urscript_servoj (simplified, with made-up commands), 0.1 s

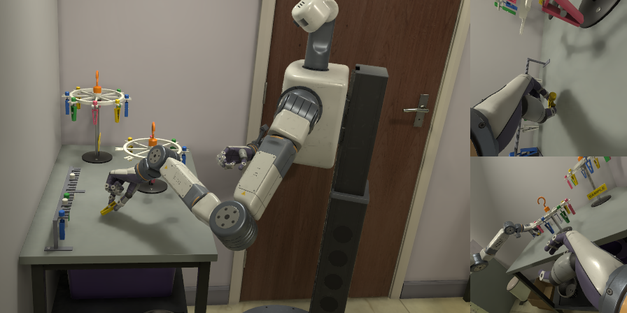R joints -34 47 -10 122 139 -33 -39, 292 -115 74, -15 97 -20, 97 19 18, 44, tips 15 17 124, 24 76 125, 7 76 126, -10 40 66, -21 39 60. L joints 18 47 -31 116 19 -62 3, 558 270 45, 34 35 -87, -83 56 -10, 6, tips 14 -32 125, 15 -62 126, 7 -44 67, -10 -42 60, -22 -40 54. Torso joints 682. Base. Camera -23 1523 748, 17 -92 -36, -97 -22 10
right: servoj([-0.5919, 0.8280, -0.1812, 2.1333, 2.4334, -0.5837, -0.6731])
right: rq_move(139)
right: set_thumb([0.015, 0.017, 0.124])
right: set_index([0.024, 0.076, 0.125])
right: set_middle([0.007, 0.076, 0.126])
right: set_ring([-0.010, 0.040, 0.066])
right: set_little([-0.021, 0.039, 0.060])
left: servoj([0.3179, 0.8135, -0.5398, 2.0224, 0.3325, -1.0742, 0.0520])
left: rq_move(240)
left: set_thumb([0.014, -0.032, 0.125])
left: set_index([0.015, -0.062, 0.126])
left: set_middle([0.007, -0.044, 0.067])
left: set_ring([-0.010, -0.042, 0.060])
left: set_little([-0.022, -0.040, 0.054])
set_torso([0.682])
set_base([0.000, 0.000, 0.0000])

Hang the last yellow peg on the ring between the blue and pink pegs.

right: rq_move(140)
right: set_index([0.023, 0.076, 0.125])
right: set_middle([0.007, 0.077, 0.125])
left: servoj([0.3285, 0.7390, -0.5036, 2.0466, 0.3099, -1.2348, 0.1864])
left: rq_move(255)
left: set_thumb([0.015, -0.038, 0.123])
left: set_index([0.016, -0.056, 0.124])
left: set_ring([-0.010, -0.042, 0.059])
left: set_little([-0.021, -0.041, 0.054])
set_base([0.000, 0.000, 0.0001])
